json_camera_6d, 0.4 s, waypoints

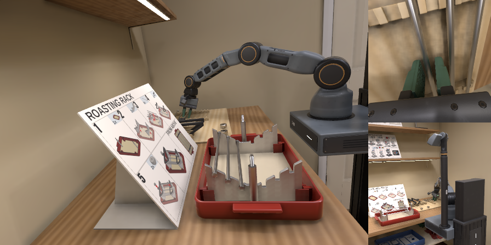R 14 -41 1231, -17 93 32, -98 -20 7, 20. Base. Camera 332, -14 -95 -28
{"arm": {"position": [0.014, -0.041, 1.231], "rotation": [-0.130, 0.296, -0.946, -0.976, -0.205, 0.070], "gripper": 0.020}, "base": [0.000, 0.000, 0.000]}

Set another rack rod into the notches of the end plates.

{"arm": {"position": [0.014, -0.041, 1.230], "rotation": [-0.132, 0.296, -0.946, -0.978, -0.196, 0.075], "gripper": 0.000}, "base": [0.000, 0.000, 0.001]}
